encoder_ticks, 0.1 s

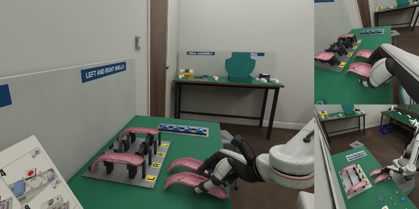R joints -49 0 126 -84 75 157, 539 219 47, 68 18 -71, 23 -97 -3, 37, tips 21 26 176, 21 108 178, 9 62 105, -14 57 93, -31 55 85. Torso joints 291. Base. Camera 425 784 476, 41 -86 -29, -90 -43 1
1490,2053,3482,1087,2905,3829,37,21,26,176,21,108,178,9,62,105,-14,57,93,-31,55,85,291,0,0,2048

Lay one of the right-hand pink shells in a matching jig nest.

1491,2053,3482,1088,2904,3828,36,21,27,176,21,106,178,9,62,105,-14,58,93,-30,55,84,291,0,0,2048
